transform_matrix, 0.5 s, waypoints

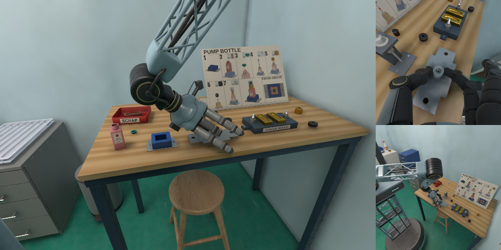R 317 527 38, 68 28 -68, 43 -90 6, 22, tips 0 -24 175, 30 107 170, 0 21 177, -30 107 170. Base. Camera 183 -10 338, 9 89 -45, 99 -12 -4
matrix: 0.597 0.432 0.676 0.317 0.336 -0.900 0.278 0.527 0.729 0.061 -0.682 0.038; gripper: 0.022; thumb: 0.000 -0.024 0.175; index: 0.030 0.107 0.170; middle: 0.000 0.021 0.177; ring: -0.030 0.107 0.170
base: 0.000 0.000 0.000

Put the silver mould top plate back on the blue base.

matrix: 0.599 0.424 0.679 0.383 0.331 -0.903 0.272 0.495 0.729 0.062 -0.682 0.079; gripper: 0.007; thumb: 0.000 -0.008 0.169; index: 0.030 0.097 0.176; middle: 0.000 -0.003 0.167; ring: -0.030 0.098 0.176
